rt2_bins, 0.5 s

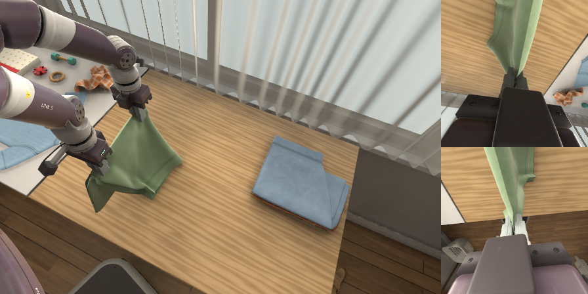R 373 95 228, -1 -1 -100, 34 -94 0, 9. L 558 164 227, 0 0 -100, -35 94 0, 9. Base. Camera 311 -338 847, 44 33 -83, 65 -76 5

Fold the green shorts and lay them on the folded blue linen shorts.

0 126 120 151 127 127 140 243 122 128 151 127 127 140 242 128 128 128
